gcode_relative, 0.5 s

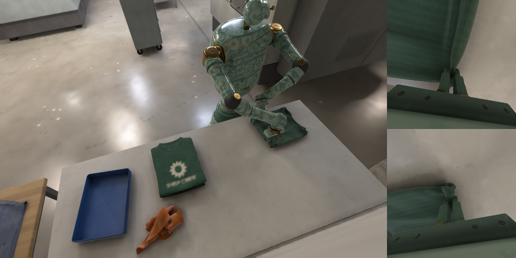R 526 -98 837, 0 1 -100, -17 -99 -1, 7. L 353 -71 838, 0 -1 -100, -17 -99 1, 9. Base. Camera 880 -790 1853, -55 25 -79, 50 86 -7

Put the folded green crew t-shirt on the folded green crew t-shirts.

T1 G91 G1 X1.1 Y13.1 Z56.2 A0.0 B0.0 C0.0 S6.0
T2 G91 G1 X1.9 Y11.7 Z55.9 A-0.1 B-0.1 C0.0 S7.3
